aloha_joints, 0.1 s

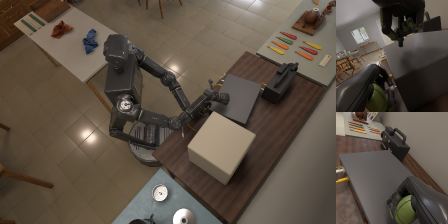R joints 62 11 -63 62 39 -58 50, 654 -16 125, -1 24 -97, 100 3 0, 0, tips 21 44 80, 17 47 124, 6 44 75, -10 41 66, -22 39 60. L joints 51 -15 -86 45 -5 -95 133, 563 -24 29, 45 12 -88, -47 -81 -35, 1, tips 14 -36 105, 19 -57 108, 7 -46 62, -10 -43 56, -22 -43 51. Torso joints 467. Base. Camera 445 -843 1501, -12 48 -87, 99 0 -14
[0.885, -0.260, -1.494, 0.779, -0.088, -1.656, 2.322, 0.01, 0.014, -0.036, 0.105, 0.019, -0.057, 0.108, 0.007, -0.046, 0.062, -0.010, -0.043, 0.056, -0.022, -0.043, 0.051, 1.080, 0.199, -1.091, 1.076, 0.677, -1.016, 0.865, 0.00, 0.021, 0.044, 0.080, 0.017, 0.047, 0.124, 0.006, 0.044, 0.075, -0.010, 0.041, 0.066, -0.022, 0.039, 0.060, 0.467, 0.000, 0.000, 0.000]

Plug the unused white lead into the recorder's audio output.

[0.895, -0.287, -1.483, 0.735, -0.069, -1.654, 2.285, 0.00, 0.016, -0.039, 0.104, 0.020, -0.050, 0.105, 0.007, -0.045, 0.063, -0.010, -0.043, 0.056, -0.022, -0.042, 0.050, 1.080, 0.200, -1.091, 1.076, 0.678, -1.015, 0.864, 0.00, 0.021, 0.044, 0.080, 0.017, 0.048, 0.125, 0.006, 0.044, 0.075, -0.010, 0.041, 0.066, -0.022, 0.038, 0.061, 0.467, 0.000, 0.000, 0.000]
